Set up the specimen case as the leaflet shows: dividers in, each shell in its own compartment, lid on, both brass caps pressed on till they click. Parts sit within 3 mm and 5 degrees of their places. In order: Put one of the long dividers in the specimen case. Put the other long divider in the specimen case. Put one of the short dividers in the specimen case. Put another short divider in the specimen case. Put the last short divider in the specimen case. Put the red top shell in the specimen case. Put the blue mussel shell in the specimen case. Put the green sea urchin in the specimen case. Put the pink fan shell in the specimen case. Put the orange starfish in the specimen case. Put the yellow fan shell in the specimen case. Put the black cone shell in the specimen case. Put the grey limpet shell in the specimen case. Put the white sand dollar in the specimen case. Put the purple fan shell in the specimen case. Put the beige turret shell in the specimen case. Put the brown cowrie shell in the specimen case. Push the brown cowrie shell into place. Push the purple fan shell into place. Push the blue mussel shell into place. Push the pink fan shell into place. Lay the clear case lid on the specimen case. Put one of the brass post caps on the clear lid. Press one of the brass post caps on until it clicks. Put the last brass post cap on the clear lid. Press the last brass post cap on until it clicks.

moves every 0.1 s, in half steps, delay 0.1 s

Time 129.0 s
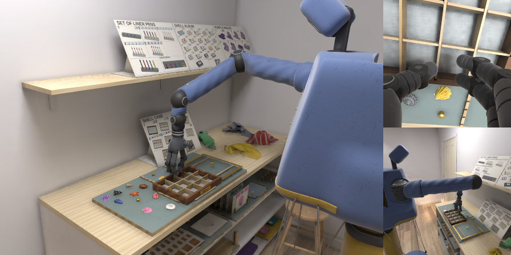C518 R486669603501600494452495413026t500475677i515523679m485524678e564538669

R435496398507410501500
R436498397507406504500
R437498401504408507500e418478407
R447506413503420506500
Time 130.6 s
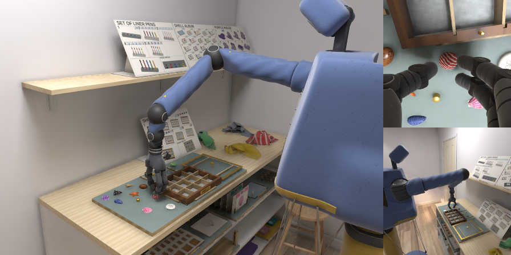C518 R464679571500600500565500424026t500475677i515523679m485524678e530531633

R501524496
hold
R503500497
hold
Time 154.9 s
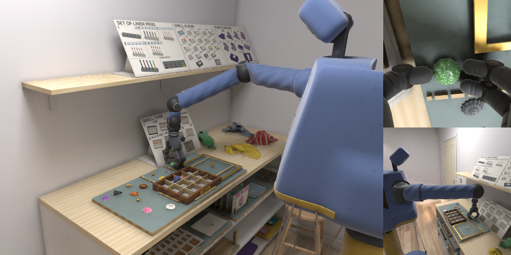C518 R480687657500600500566500425037t500469659i515529660m485529660e575552676

Rt500505500i500495500m500495500
hold
Ri500495500m500495500
Rt500503499i500496500m500495500
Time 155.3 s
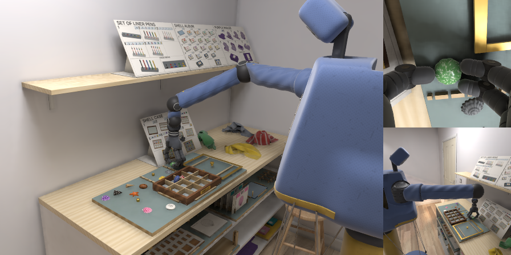C518 R480687657500600500566500425030t500473659i515525660m485525660e575552676

Rt500498499i500499500m500499500
Rt500500499i500498499m500499499
Rt500500499
Rt500502499i500497499m500498499
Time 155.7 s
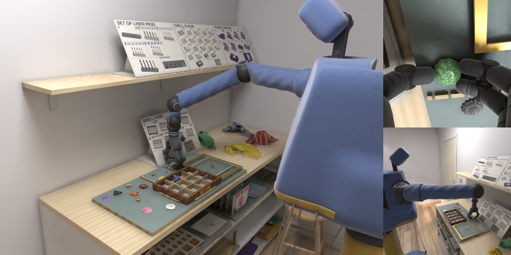C518 R480687657500600500566500425028t500473658i515524660m485523660e575552676

Rm500499500
hold
Rm500499500
R500494497t500502500
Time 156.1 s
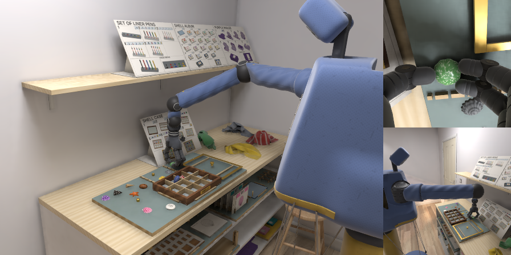C518 R480687657500600500566500425027t500473658i515524660m485522660e575552676

R501486499
R503470497
R501452496i500497499m500498499
R517446477500496500500
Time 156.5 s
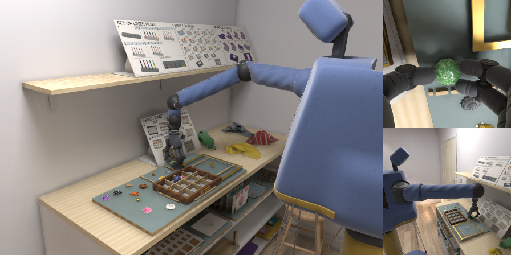C518 R480683657500600500566500425027t500474658i515524660m485522660e576551677

R540456447501490499500e523472511
R562472421501486499500e523482511
R572488408500486500500t500503499e529492514
R573496407499486499500i500497499e524496512
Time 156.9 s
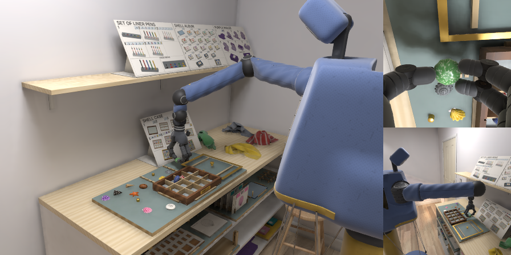C518 R489675645499600501572501430027t500474658i515523660m485522660e581545679

R572500411499486499500
R552498428499488499500m500497499
R536508451500492497500
R518508476
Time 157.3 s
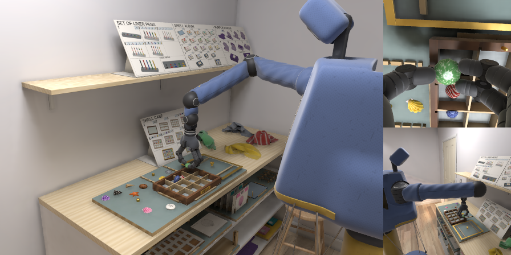C518 R502675629499600501578501437026t500474659i515523660m485522660e585544681

R507504490499498499500m500498499
Rt500502499
R500498497499500499500
hold
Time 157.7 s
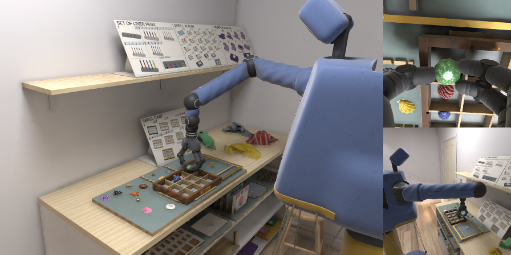C518 R504676627500600500579501438026t500474659i515523660m485522660e585545681

R501496496
hold
R501498499
R501504499
R503508497
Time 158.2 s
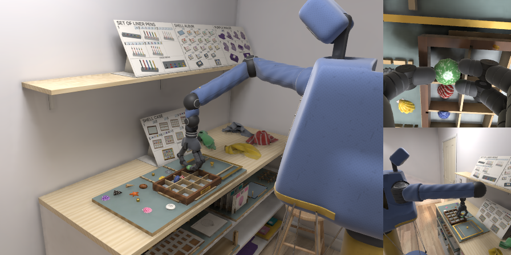C518 R504676627500600500579500438027t500474659i515523660m485522660e585545681

R503510497
R501510499
Re497502500
hold
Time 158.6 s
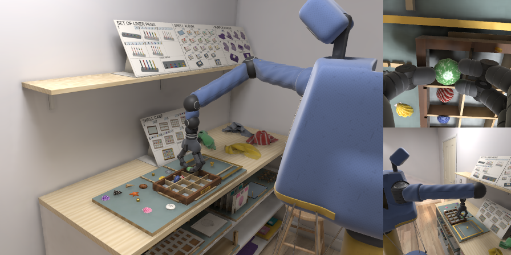C518 R504679627500600500579500438027t500474659i515523660m485522660e584547681

hold
hold
Ri500498500m500499500
R500496497t500501500i500499500
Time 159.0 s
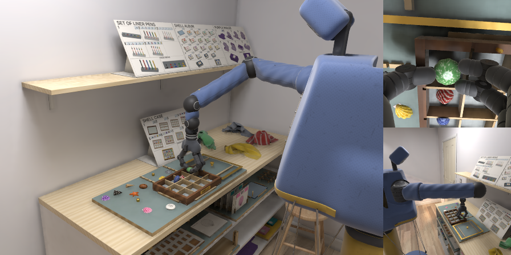C518 R504679627500600500579500438027t500473659i515523660m485522660e584546681

Rt500499500i500501500m500501500
Rt500497500i500502500m500502500
Rt500496500i500504500m500504500
Rt500492500i500509500m500509500
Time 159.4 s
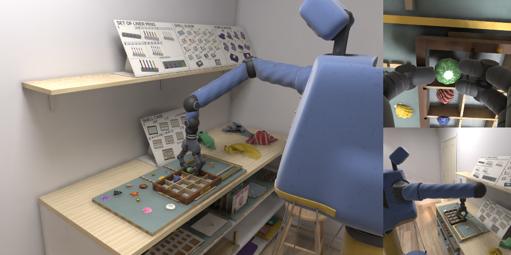C518 R504679627500600500579500438028t500473659i515524660m485523660e584546681

Rt500494500
Rm500506500
Rt500499500m500503500
hold
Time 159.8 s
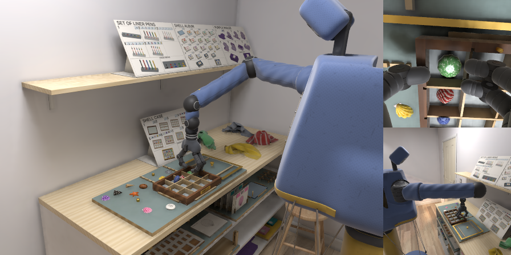C518 R504679627500600500579500438043t500466659i515532661m485531660e584546681

hold
R500482494501498501500m500501500
R496468487501490501500
R481466459500462500500
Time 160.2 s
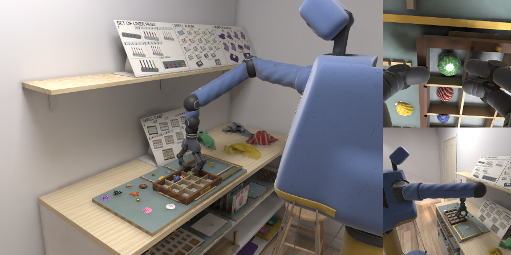C518 R504677627499600500579501439045t500465659i515533661m485533660e584545681

R466474428501432499500
R452484406501412499500e414476451
R446492398500402500500e408474439
R444496394500398500500
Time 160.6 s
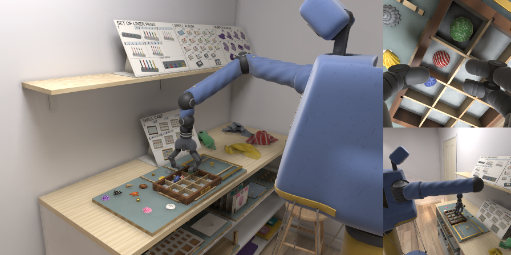C518 R495673611500600500599500488045t500465659i515533661m485533660e572540674

R449498395500398500500
R447494393501398501500
R447498394501396501500e411478417
R446496392500396500500
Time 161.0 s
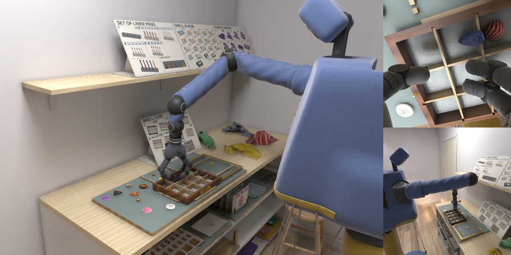C518 R484673589500600500579500561045t500465659i515533661m485533660e552536659

R443496392499396501500
R447498394499398501500
R447496394499396501500
R446498395501396501500e431476392
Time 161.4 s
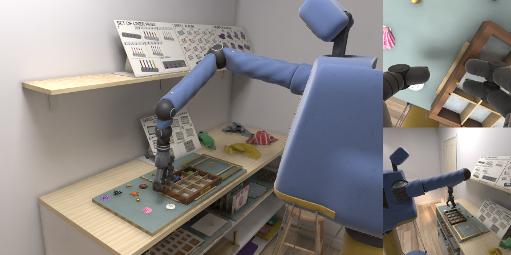C518 R471673566500600500514500599045t500465659i515533661m485533660e534530638

R446502398501400501500e436474385
R454520409499414501500
R466540431499434501500
R481544462499462501500
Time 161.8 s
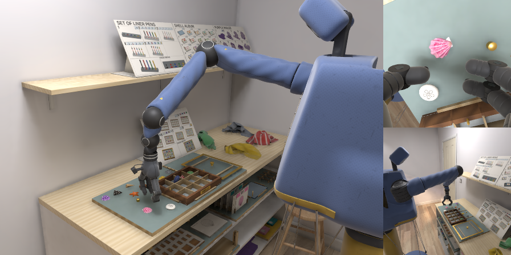C518 R461676546501600500447501585045t500465659i515533661m485533660e521526614

R494536486499486501500
R501520499
hold
hold
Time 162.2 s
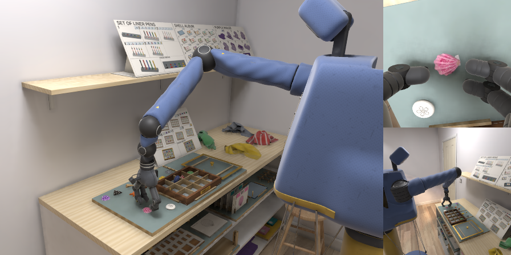C518 R459683543501600499438501578045t500465659i515533661m485533660e517531608

hold
R503512497501500501500
R503526500501498501500
R503528500
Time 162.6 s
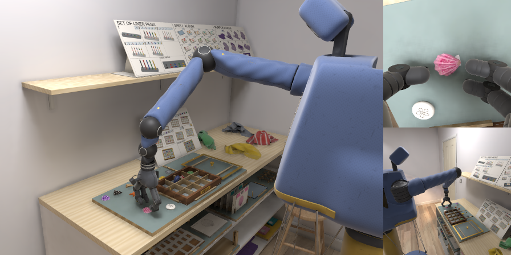C518 R459685543500600500438500578045t500465659i515533661m485533660e517531608

R503520500
R501510499
hold
hold
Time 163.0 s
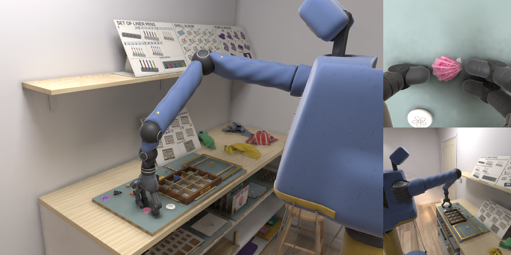C518 R459688543500600500437500578044t500465659i515533660m485533660e516534608

Rt500507500i500492500m500492500
Ri500490500m500490500
Ri500495500m500495500
Rt500500501m500496500
Rt500500499i500499499m500501500
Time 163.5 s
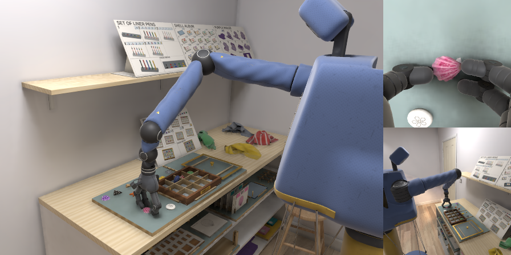C518 R459688543500600500437500578033t500470659i515528660m485525660e516535608

Rt500502499i500497499m500499500
Rt500503498i500496498m500499499
Ri500496499
Rt500504498i500494499m500497499
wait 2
R500492497
R500484497
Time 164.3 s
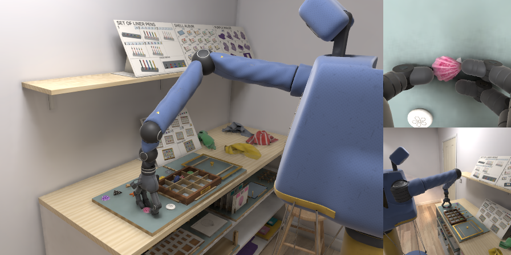C518 R459688543500600500437500578032t500471658i515528660m485522659e516535608

R501468499
R503454500501504499500
R504444510501524499500
R507444521500548500500
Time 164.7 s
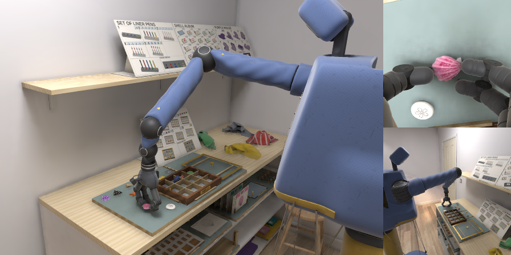C518 R459682544500600500438500579031t500471658i515528661m485522659e517530609

R511460535500574500500
R515482542499590499500
R516496546499598499500
R515500545500598500500t500504499i500493497m500499500
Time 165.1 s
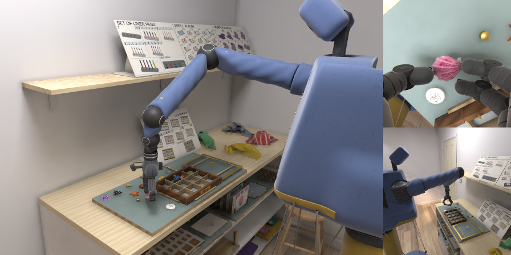C518 R462674551500600500484500599031t500471658i515528661m485522659e523530620

R515500542500598500500e526538553
R515498542500598500500e526534548
R516498544500598497500e529534550
R515498545499596499500e531540549
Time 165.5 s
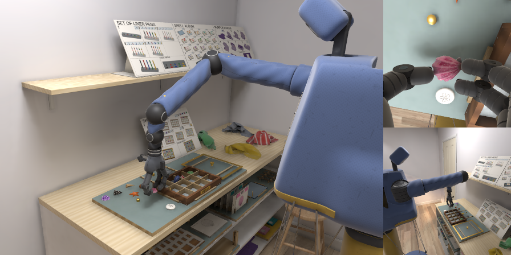C518 R465674561499600500555500584031t500471659i515528661m485521658e529538632

R514498546500598500500e532534547
R515500545501598499500
R516498544501598499500
R515498542500598500500
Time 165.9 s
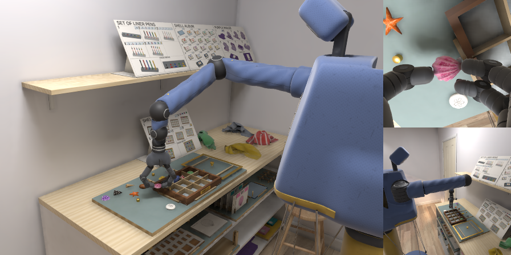C518 R468675571500600500597500525031t500471659i515528661m485521658e536545643

R515498542500598500500
R515498545500596500500
R514500544501594499500e522490524
R513504538499586499500
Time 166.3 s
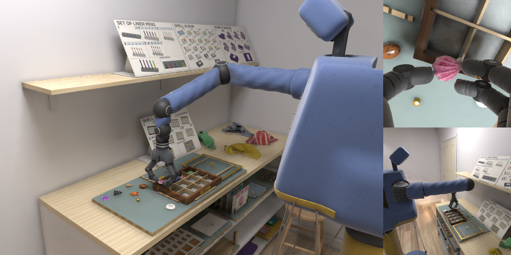C518 R471674581499600500589500454031t500471659i515528661m485521658e544552652

R508506524500560500500e514502517
R506516514500534500500
R501512504
hold
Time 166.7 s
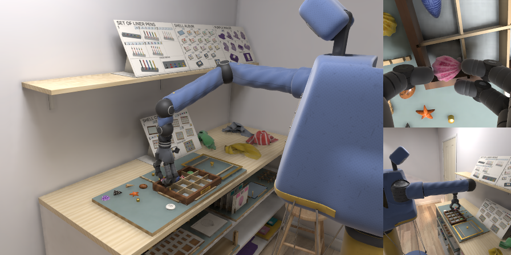C518 R473676588500600500558500419031t500471659i515528661m485521658e547551655

hold
R501496496501500499500
hold
Rt500505499i500492497m500499500
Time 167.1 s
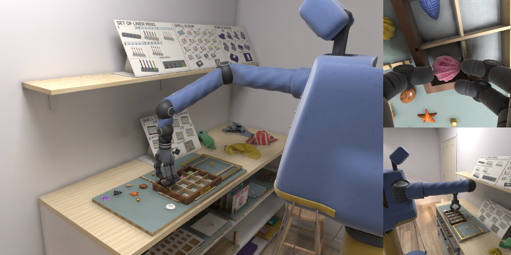C518 R473678588500600500557500418031t500471659i515528661m485521658e547552655

R500498500
R503504500500504500500
R504508501499508501500
hold
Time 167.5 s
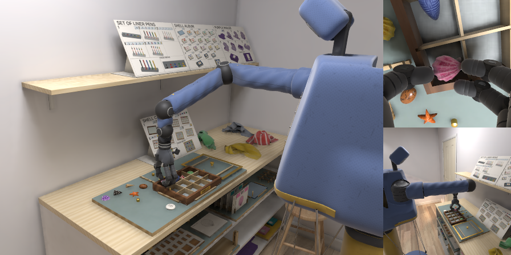C518 R473678588500600500556500417030t500471659i515527661m485520658e547552655

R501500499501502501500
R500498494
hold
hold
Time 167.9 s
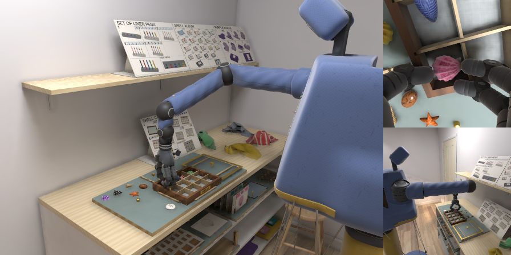C518 R473679588500600500554500416030t500471659i515527661m485520658e547553655

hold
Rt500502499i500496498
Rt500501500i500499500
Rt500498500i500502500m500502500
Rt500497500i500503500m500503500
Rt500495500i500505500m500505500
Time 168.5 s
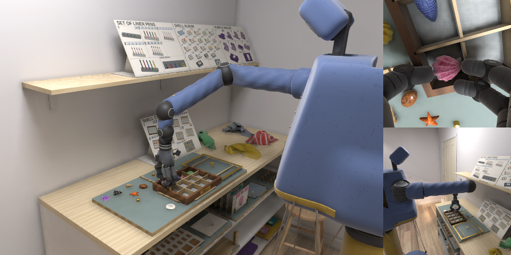C518 R473679588500600500554500416031t500471660i515528661m485520658e547553655

Rt500494500i500506500m500511501
Rt500496499i500504499m500511501
hold
Rm500504501
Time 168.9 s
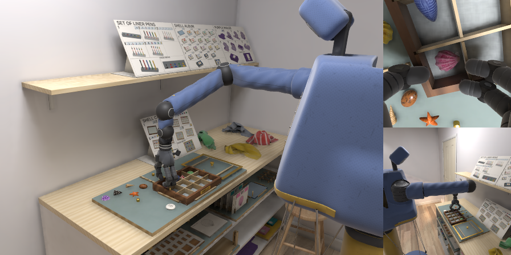C518 R473679588500600500554500416044t500465659i515533661m485530659e547553655

hold
hold
R494486494500498500500t500508500i500495500m500495500
R481476490500492500500t500504500
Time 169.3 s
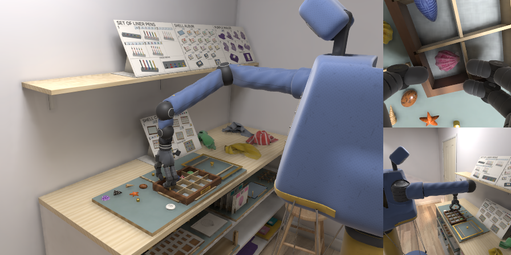C518 R473679588500600500554500416047t500464658i515534660m485534660e547553655

R450480480500478500500t500503500i500495500m500495500
R420492468501466499500t500504500i500495500m500495500
R396498458501456499500i500496500
R385500453501450501500t500504500e423490404
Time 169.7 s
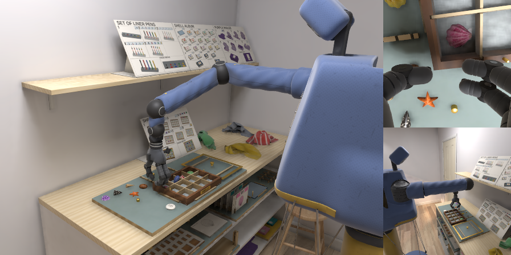C518 R460676583501600500569499428035t500470659i515528660m485527660e540551648

R393506458500454503500t500500499
R413514466500462503500t500503498i500496499m500496499
R449522481501476501500t500500499i500499500m500499500
R480528492503490503500t500504499i500496499m500496499
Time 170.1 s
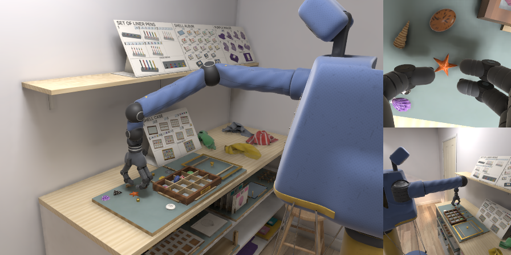C518 R439679576501600499588499453028t500473657i515524660m485524660e526550629

R497520497t500500502i500501501m500501501
R503506497500500503500
Rt500499501
Ri500501500
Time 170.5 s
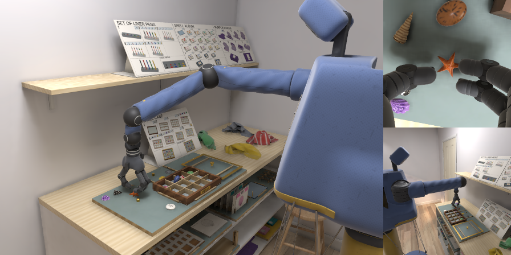C518 R438682575500600500589500455028t500474659i515524660m485524660e524553625

R500500497m500501500
R500506497
R503514497
R503520497
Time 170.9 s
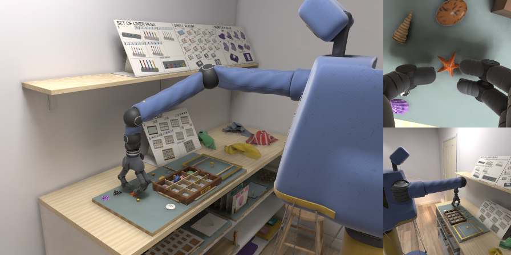C518 R438683575500600500589500455028t500474658i515525660m485525660e524553625

R503524497
R501520496
R500512497
R500504497
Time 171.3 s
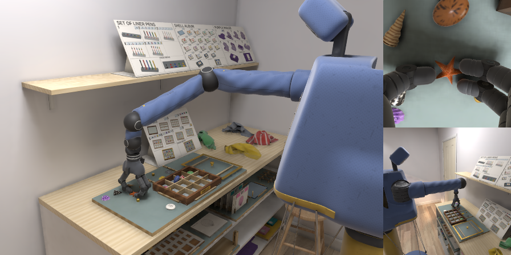C518 R438688575500600500589500455028t500474658i515525660m485525660e523557625

R501500499
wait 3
R501502499
hold
Ri500501501
hold
Ri500502501m500501501
Rt500504500i500497501m500497501
Ri500496501m500496501
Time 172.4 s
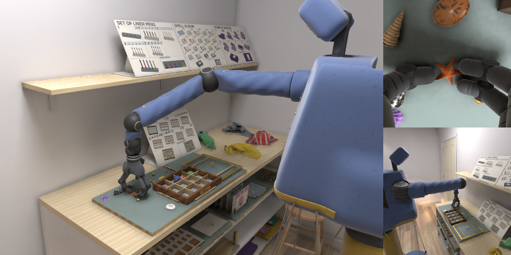C518 R438689575500600500589500455028t500474658i515524659m485525660e523557625

Rt500505500m500495500
Ri500495500m500495500
Rt500503500i500495500m500495500
Rm500495500
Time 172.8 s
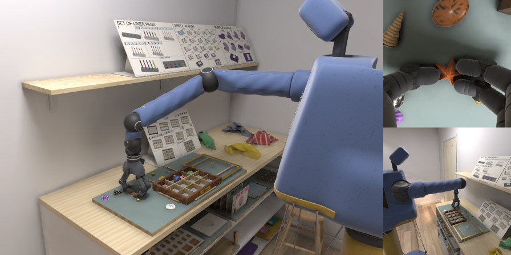C518 R438689575500600500589500455019t500479658i515521660m485520660e523557625

Rt500503501i500496501m500496501
Rt500500499i500499500m500499500
R500502497t500501498i500499499m500498499
Rt500503497i500497498m500497498
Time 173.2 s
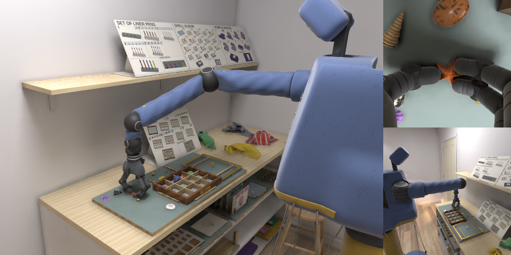C518 R438689575500600500589500455016t500479659i515518660m485518661e523557625

Ri500498499
Rt500505498i500497499m500496499
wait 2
R500494497
R500486497
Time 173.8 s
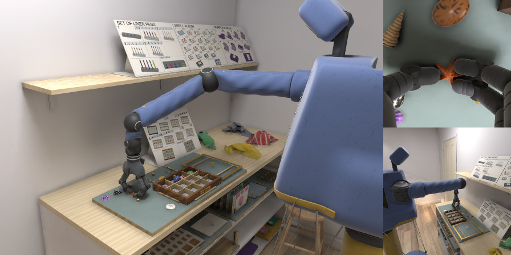C518 R438689575500600500589500455016t500479658i515518659m485518660e523557625

R500474497
R503462497
R511446500500496500500
R523438505500486500500
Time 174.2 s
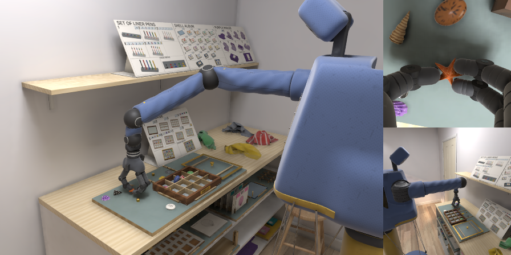C518 R439683575500600500589500455016t500479658i515518660m485518660e524554626

R554452516501464499500e526446539
R587476522501442499500
R602490526500430500500
R607496528499426499500
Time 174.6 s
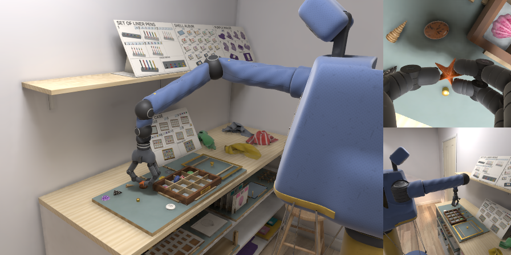C518 R452675579499600500599501485016t500479658i515518660m485518660e530543635

R608500529500426497500
R609500528500426497500
R608500526501428499500
R605500526501430499500e550466546
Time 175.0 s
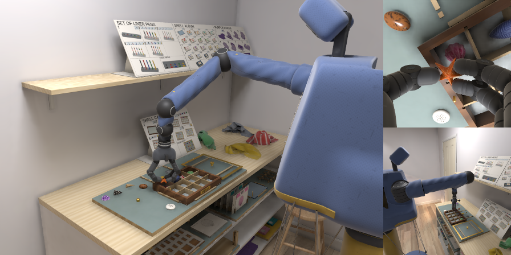C518 R475675586499600500592501540016t500479658i515518660m485518660e542535648

R595500525500434497500e546468539
R582502521500444497500
R553512512500464497500
R524520504500484497500
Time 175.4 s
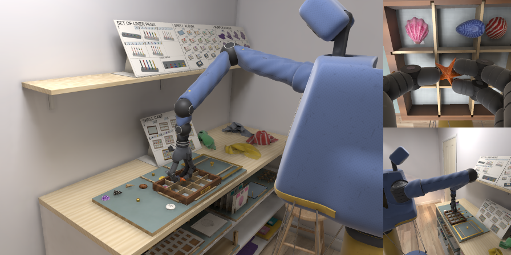C518 R494676591499600500565501576016t500479658i515518660m485518660e552528657

R507516498
hold
R501496499500500500500
R501496499
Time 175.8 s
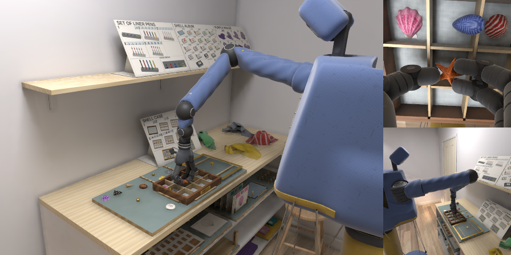C518 R496679591500600500562500578016t500479658i515518660m485518660e553530658

hold
hold
R500504500
R500508503
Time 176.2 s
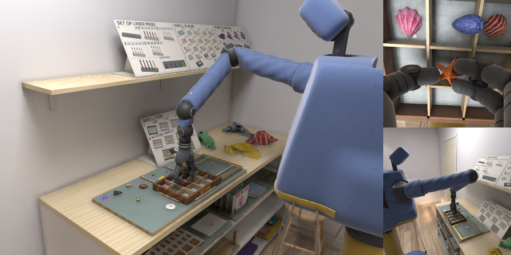C518 R496678592500600500562500578016t500479658i515518660m485518660e553530658

hold
R500500500
R500498497
hold
Rt500503499i500497499
Rt500501500i500499500m500499500
